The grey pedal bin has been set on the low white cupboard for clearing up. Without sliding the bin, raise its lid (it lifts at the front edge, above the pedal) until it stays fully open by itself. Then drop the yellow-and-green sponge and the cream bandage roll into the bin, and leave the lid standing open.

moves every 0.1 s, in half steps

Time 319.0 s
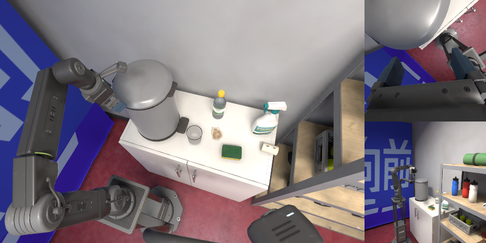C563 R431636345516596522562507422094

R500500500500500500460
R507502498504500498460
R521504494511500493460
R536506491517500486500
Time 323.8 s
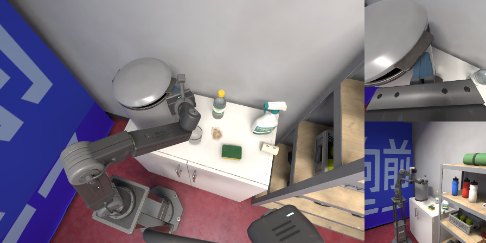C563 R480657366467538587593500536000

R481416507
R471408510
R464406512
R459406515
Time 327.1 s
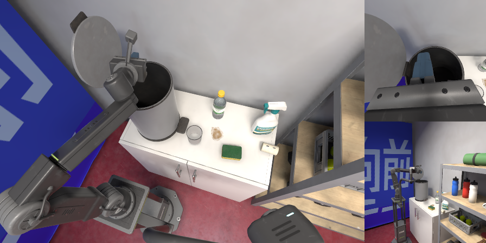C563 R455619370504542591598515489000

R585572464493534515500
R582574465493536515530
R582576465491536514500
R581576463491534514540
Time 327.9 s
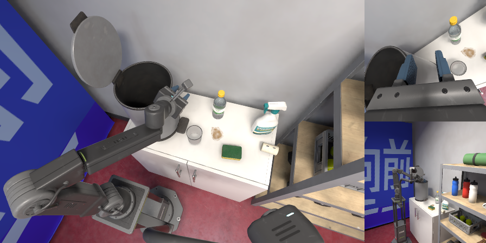C563 R490651355537555575574530441043

R572578464490534512540
R571580463490534512540
R569580464490536512500
R569580464488536511500
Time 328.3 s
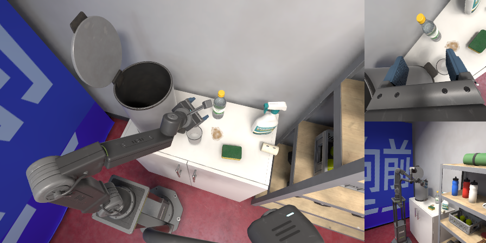C563 R505668347548564559554532422079

R565578466487534510500
R564580465487534510500
R561580465485534508500
R557582467486534507500
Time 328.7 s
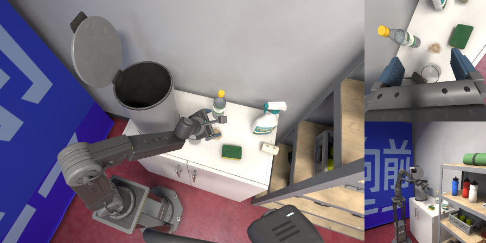C563 R519685340556573539530526408092

R556582468485534506500
R556582468482534506500
R553586469482534506500
R549588470481532504500
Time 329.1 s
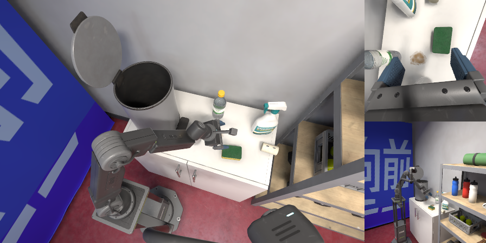C563 R531703333559579515504515401092

R549588473482530503500
R543586476482528503500
R533572483485524503500
R521550491490516502500
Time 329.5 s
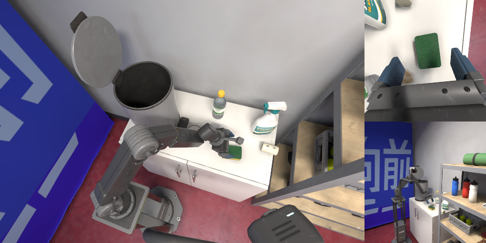C563 R540721327558581492483502401092

R511524496
hold
R502500501498500499500
hold
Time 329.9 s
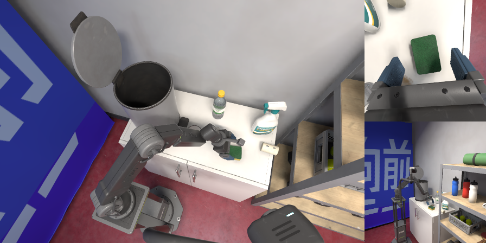C563 R542725327557581488480500402092

hold
R503514500500496500500
R506532500502492501500
R510544498502492501500
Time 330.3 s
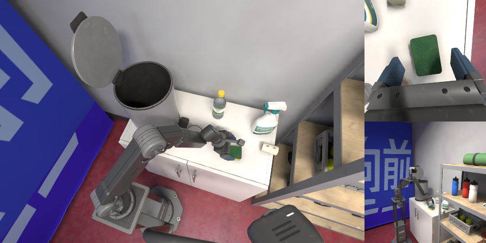C563 R542728327557581490483500401092

R513544498
R511540499500498500500
R510532501500498500460
R508526499500500500460
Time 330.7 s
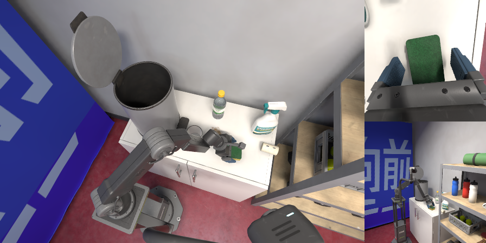C563 R544736327557581491485500401092

R507522498500500500460
hold
R500504500501500498460
hold
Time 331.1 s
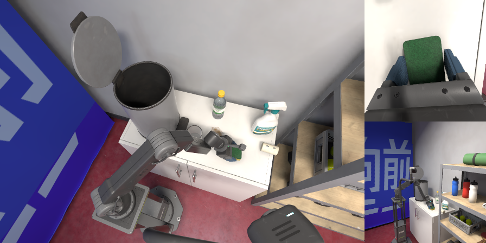C563 R545739326558581492485501401065

R500500500
hold
hold
hold
hold
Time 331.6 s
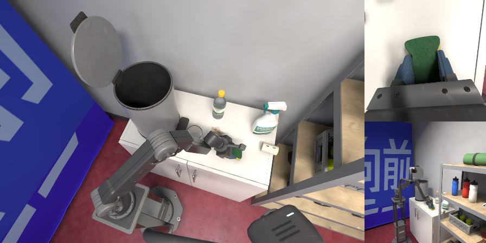C563 R545739326558581492485501401045

R493478502497498500500
R486452504494496498500
R475424511493494496500
R466406513491492495500
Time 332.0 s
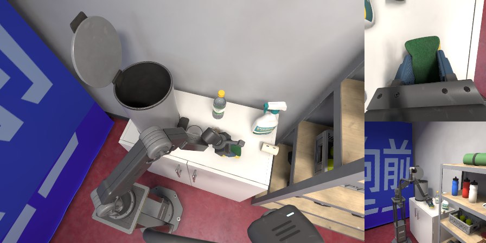C563 R543730327560580491488498401044

R459398515490490497500
R457398514490490497500
R455398517491490498500
R455400517494488500500
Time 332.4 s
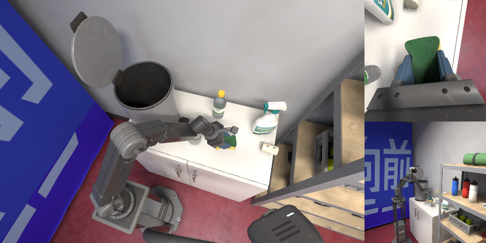C563 R533708331563577490495491400044

R452400517496488502500
R452400517499488502500
R449402520502486501500
R446404520503484503500
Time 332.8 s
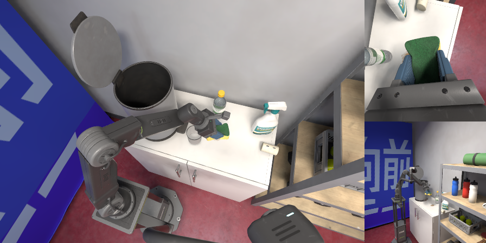C563 R523686334563578496505490401044

R444404523506482502500
R442406525509482502500
R438410526510480503500
R434412531513476503500
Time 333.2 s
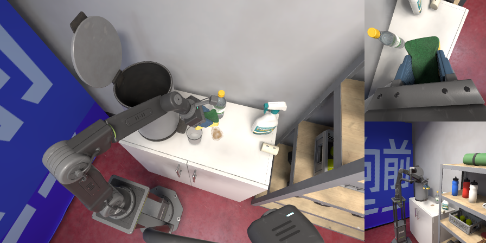C563 R512668339561579507517495402044

R429418534513474500500
R425424539513472500500
R420432545513470500500
R416438550513470500500
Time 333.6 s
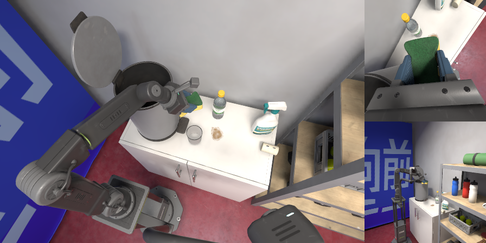C563 R493649348557577529539506408044

R411450556510470501500
R407462560508468499500
R406480565506468500500
R406496567502470501500
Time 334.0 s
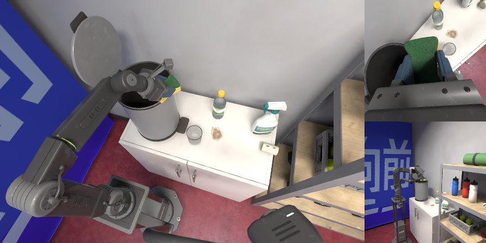C563 R474641360548575546559511420044

R411520569496472502500
R419540568490474502500
R434562559485480503500
R449576548480484502500
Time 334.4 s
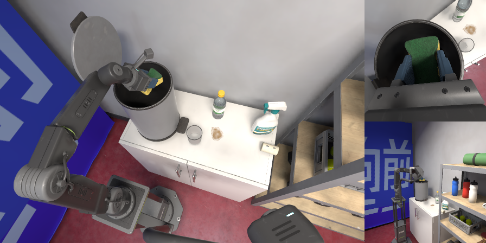C563 R456648374538579548573506432044

R467572533482490503500
R485556518486494501500
R495530509492498501500
hold
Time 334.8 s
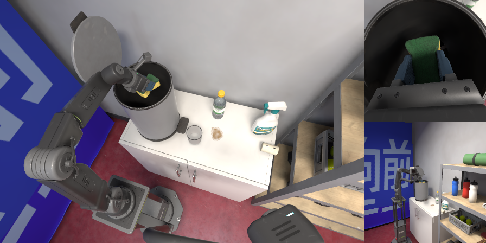C563 R452660379536584541576500435044

R500500500
hold
R500500500502500501531
hold
R500500500500500500500
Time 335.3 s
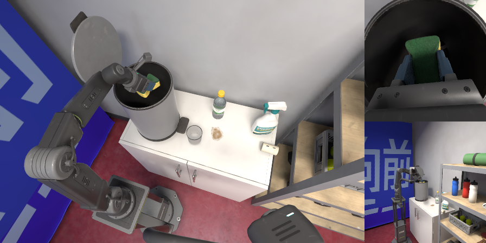C563 R452660379535584542576501435044

hold
R500500500
hold
hold
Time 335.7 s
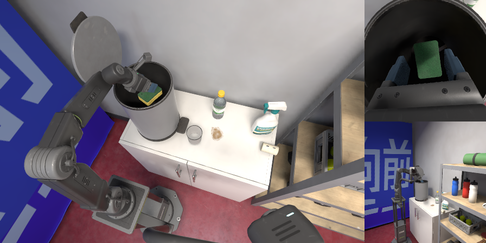C563 R452660379535584542576500435070

hold
hold
hold
hold
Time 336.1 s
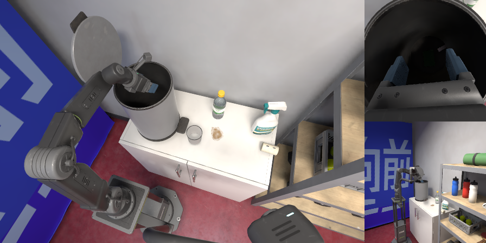C563 R452660379535584542576500435075

R510478498506502500500
R521452494514506499500
R542432488520510498500
R564430480520516498497
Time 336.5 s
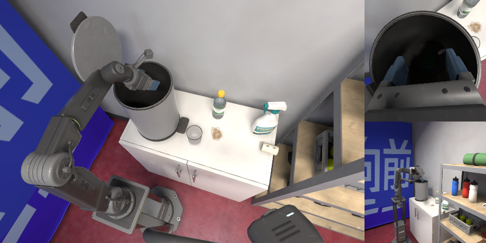C563 R455654378537581546574504433075

R584444472515522497500
R598466465513526498500
R603494462507526498500
R603514459503526497500
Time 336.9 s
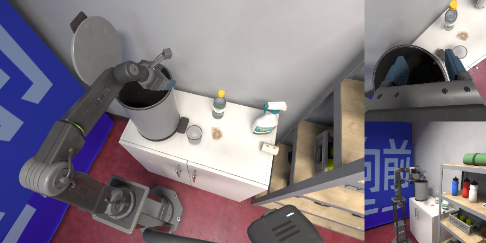C563 R476644370547575547561512421072

R600532459498526499500
R597542459497526500500
R595548459496524502500
R593552458495522503500
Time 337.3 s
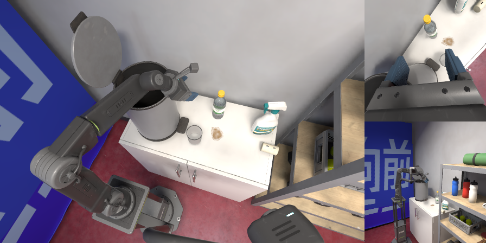C563 R495650363554575538547511412072

R590556458495522503500
R589558460495522503500
R589558460495520503500
R587560459496518502500
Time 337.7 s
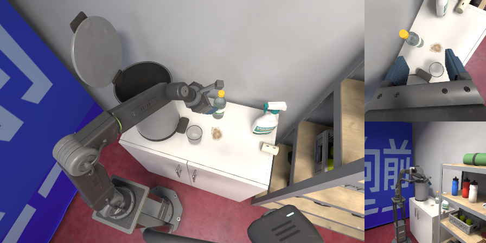C563 R517664353557578525530509405072

R586560460497518503500
R586560460497518503500
R586560460497518503500
R585560462499518502500
